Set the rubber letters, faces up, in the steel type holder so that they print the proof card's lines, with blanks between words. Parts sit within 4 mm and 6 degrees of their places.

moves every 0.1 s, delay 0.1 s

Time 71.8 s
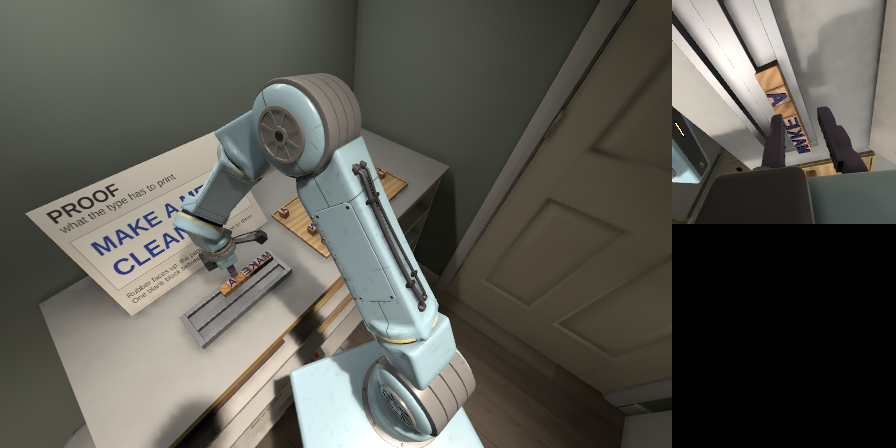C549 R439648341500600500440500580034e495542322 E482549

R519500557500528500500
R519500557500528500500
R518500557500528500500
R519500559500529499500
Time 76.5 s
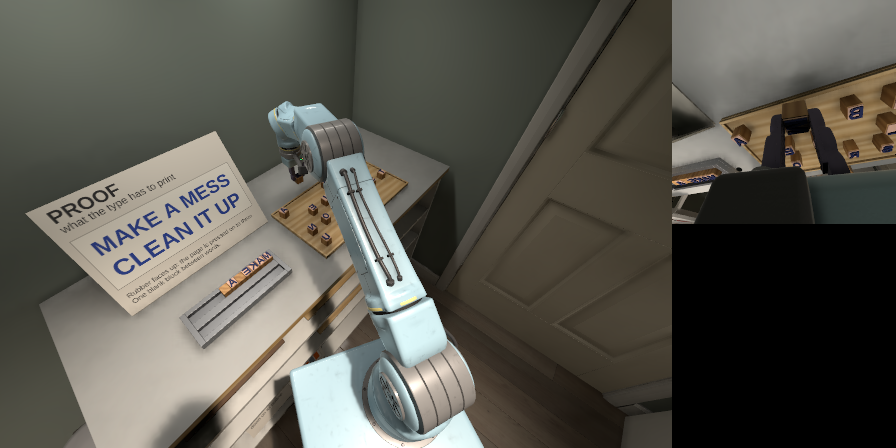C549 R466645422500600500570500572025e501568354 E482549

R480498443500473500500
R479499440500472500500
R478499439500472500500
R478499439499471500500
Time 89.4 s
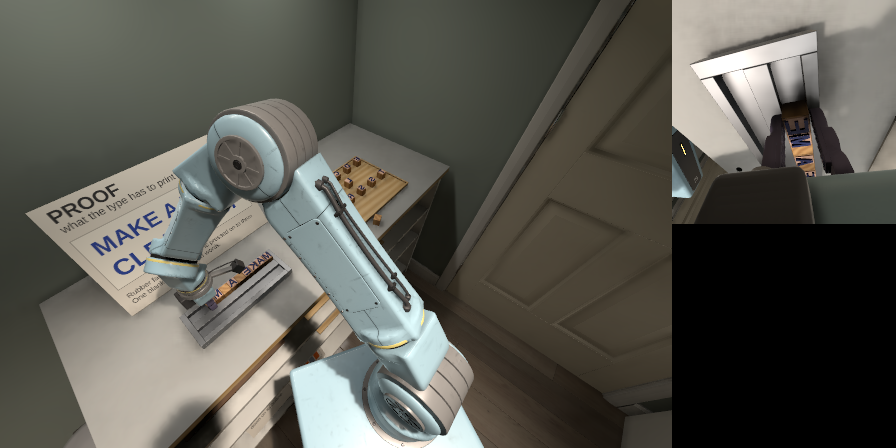C549 R428657321500600500426500567031e483547318 E482549

hold
R500498500
R500495499
R501491499
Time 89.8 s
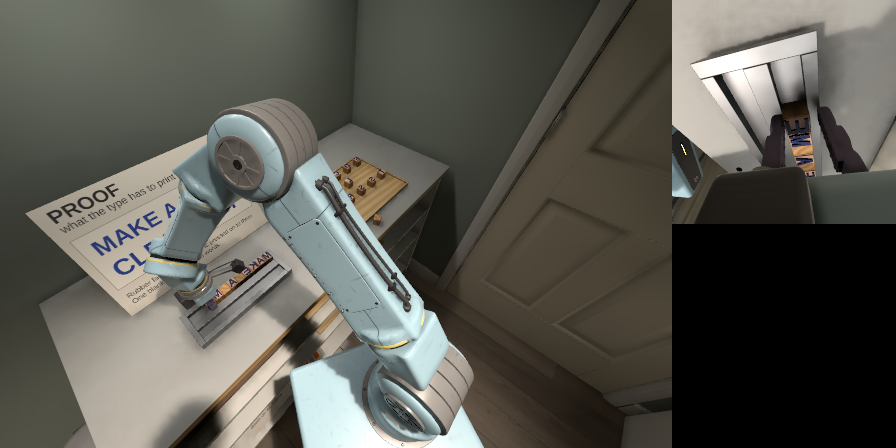C549 R428657321500600500426500567034e483547318 E482549

R501486500
R502484502
R504486504
R510490511
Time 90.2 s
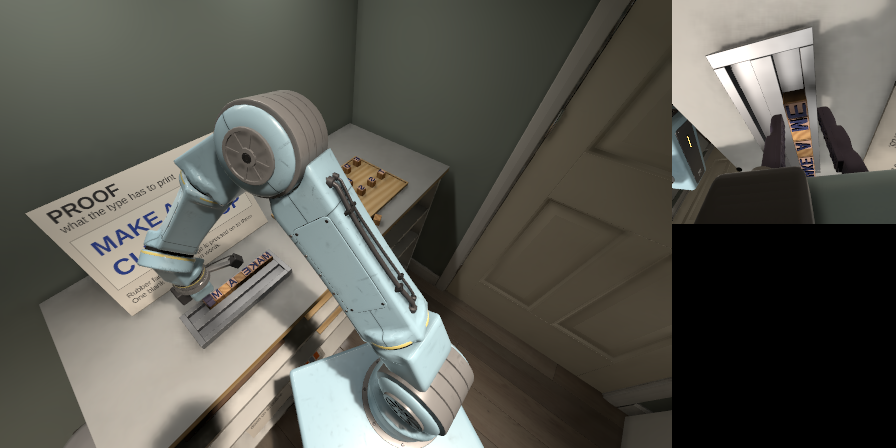C549 R429650321500600500426500567034e487543316 E482549

R519494520
R530495531
R537496539
R541498543
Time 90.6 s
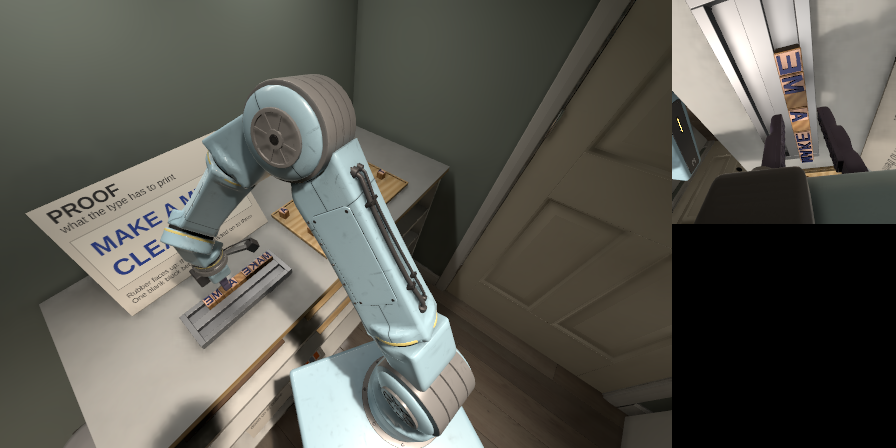C549 R441648334500600500426500567034e497540321 E482549

R543500545
R544500544
R542500544
R541500543
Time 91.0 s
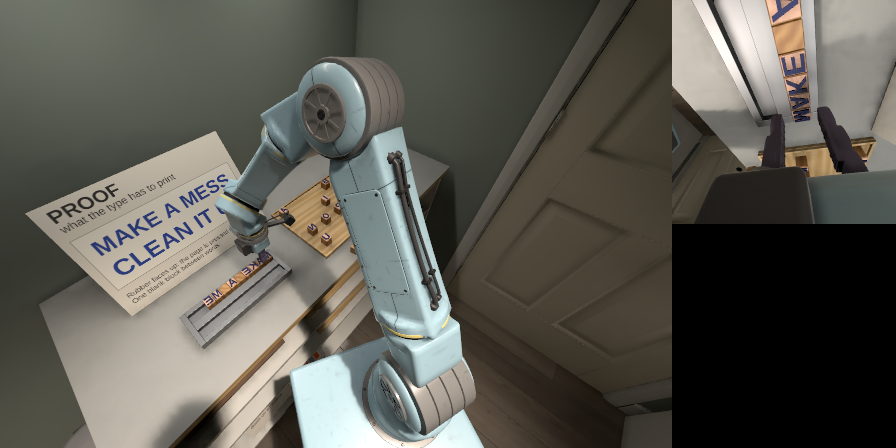C549 R457648351500600500426500567034e507539326 E482549

R543501545
R543500544
R542500544
R542500544500499500500
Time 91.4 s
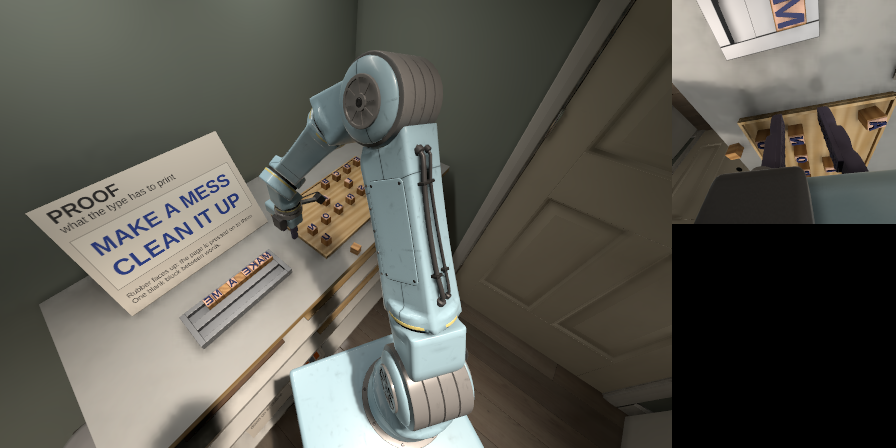C549 R476648370500600500426500567034e519540333 E482549

R541500543
R542501544
R542501544
R542501544
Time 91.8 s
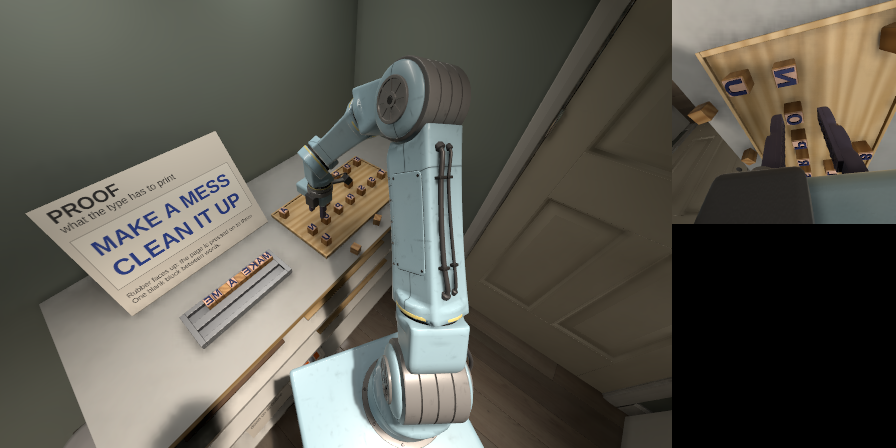C549 R497648392500600500425500566034e534545342 E482549

R542501543
R542502543
R542502544
R539502542
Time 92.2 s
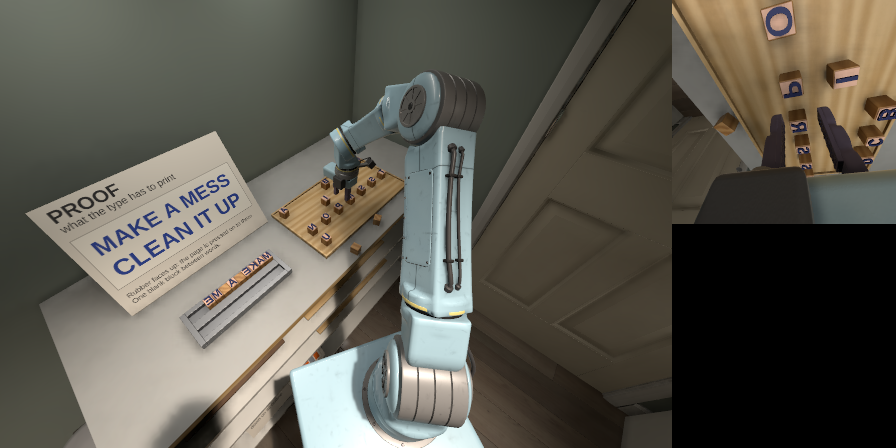C549 R515648411500600500425500566034e544553350 E482549

R535502536
R526502527
R517501518
R509500510
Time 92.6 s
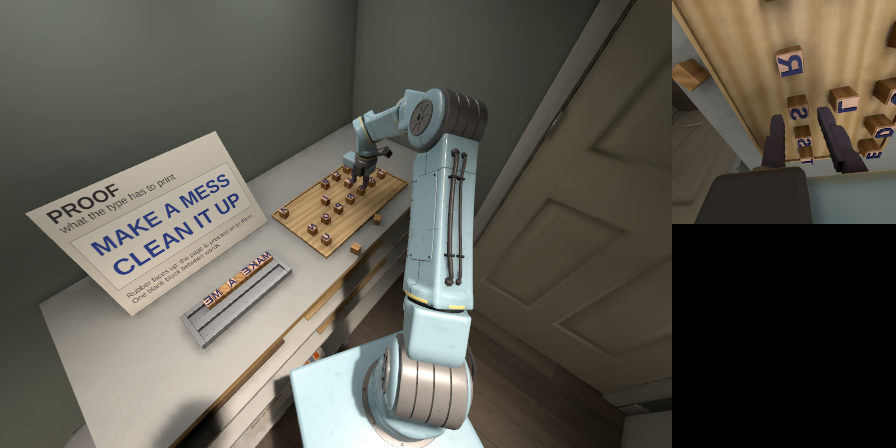C549 R527649423500600500425500566034e548559354 E482549

hold
hold
R500500500
hold
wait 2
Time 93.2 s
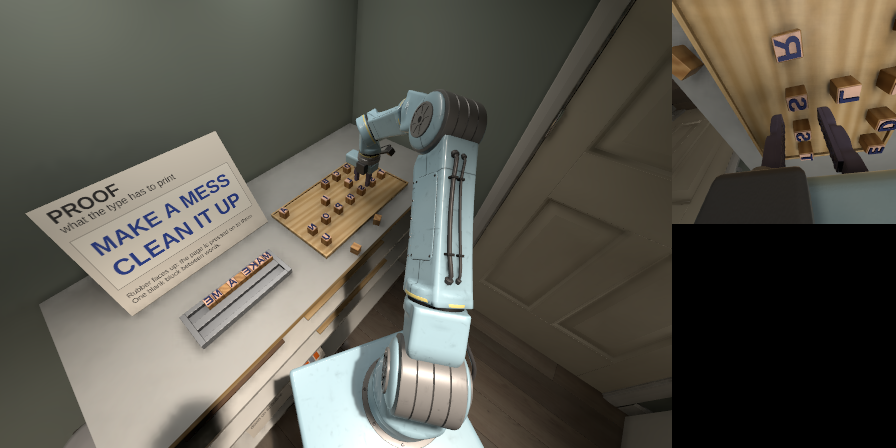C549 R528649424500600500425500566034e549561356 E482549

R499506500500501500500
R498512500500502500500
R499516500
R500516500
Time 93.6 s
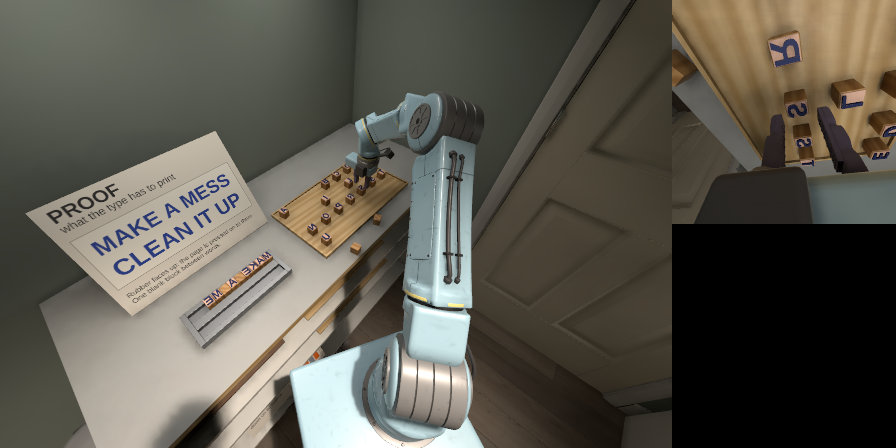C549 R528653424500600500426500567034e549562357 E482549

R499513501
R498508501
hold
R500501501
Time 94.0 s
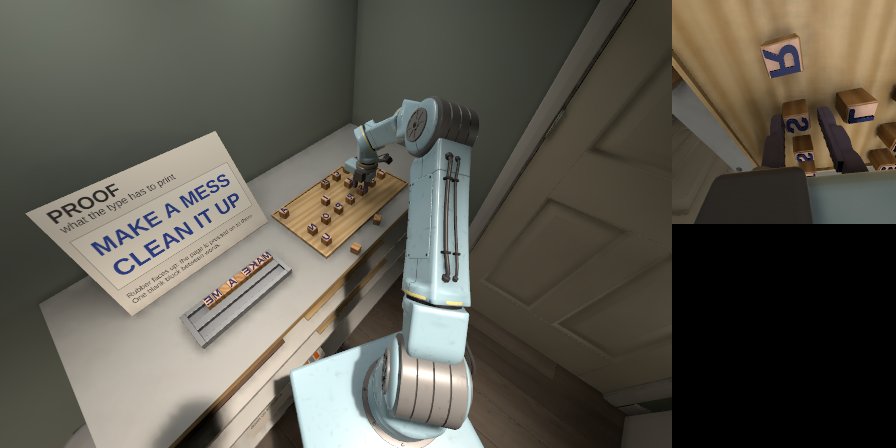C549 R527657425500600500426500567034e549564358 E482549

R500500501500500500466
R500500500
hold
hold
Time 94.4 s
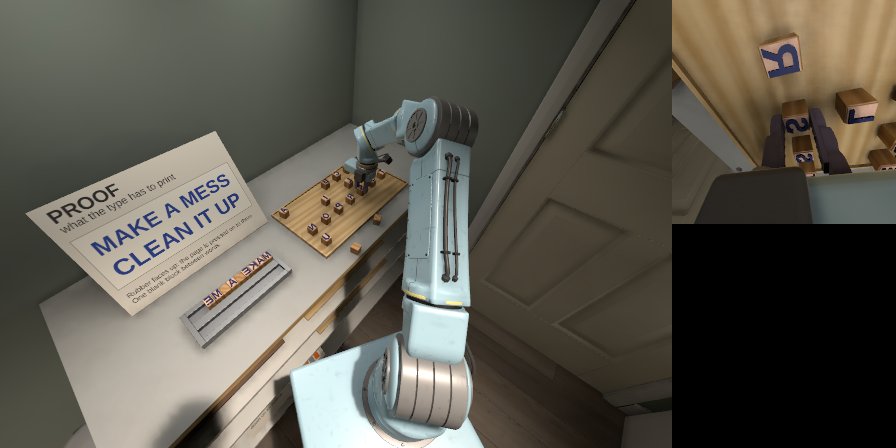C549 R527657425500600500426500567025e549565359 E482549

hold
hold
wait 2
R500491500
R499483500
